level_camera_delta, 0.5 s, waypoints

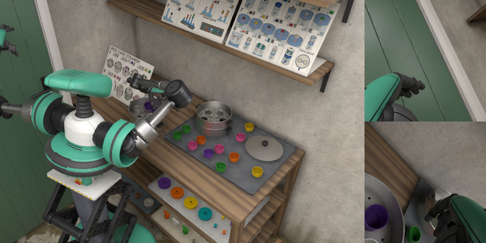R -117 1050 1455, 20 98 -8, 71 -9 70, 41, tips 15 8 124, 15 85 125, 6 44 74, -10 40 66, -21 39 59. L -771 670 1412, 9 62 78, 20 75 -63, 96, tips 15 12 123, 21 -106 124, 4 -106 125, -13 -107 122, -28 -104 102. Base. Camera 2052, 0 63 78, 100 0 0

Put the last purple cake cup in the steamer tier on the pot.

R590480480500456507499t500500500i500500500m500500500r500500499l500500500 L499500500500500500500 B500500500
